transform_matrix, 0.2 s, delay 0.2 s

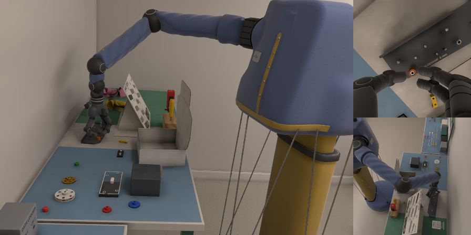R 755 -453 32, -3 -2 -100, -77 -63 4, 22, tips 0 -23 159, 15 21 160, -15 21 160. Camera 839 1090 666, -29 -90 -32, -96 28 8
matrix: 0.631 -0.775 -0.032 0.755 -0.776 -0.631 -0.024 -0.453 -0.002 0.041 -0.999 0.032; gripper: 0.022; thumb: 0.000 -0.023 0.159; index: 0.015 0.021 0.160; middle: -0.015 0.021 0.160

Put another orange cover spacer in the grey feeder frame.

matrix: 0.693 -0.712 0.117 0.711 -0.710 -0.701 -0.066 -0.425 0.129 -0.037 -0.991 0.084; gripper: 0.024; thumb: 0.000 -0.024 0.159; index: 0.015 0.022 0.160; middle: -0.015 0.022 0.160
